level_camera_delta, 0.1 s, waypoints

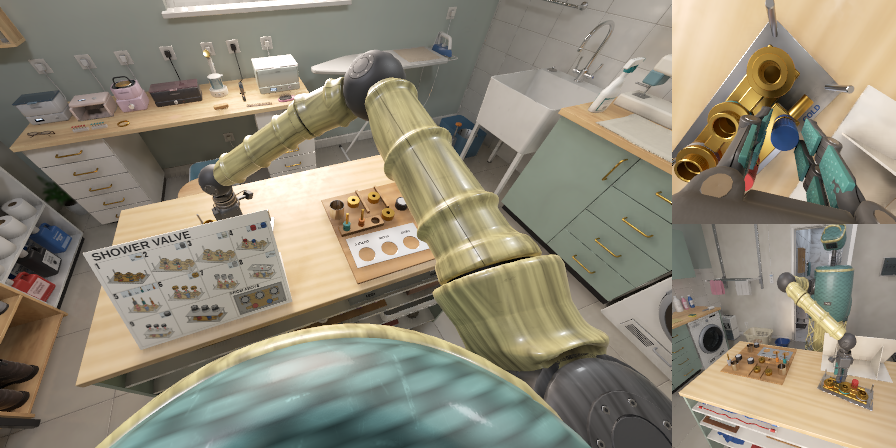R -329 693 542, 1 100 1, 51 0 -86, 41. Base. Head -16 50. Camera 1614, 0 77 64, 100 0 0

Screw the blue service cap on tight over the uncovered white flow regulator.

R500500500500470500500 B500500500
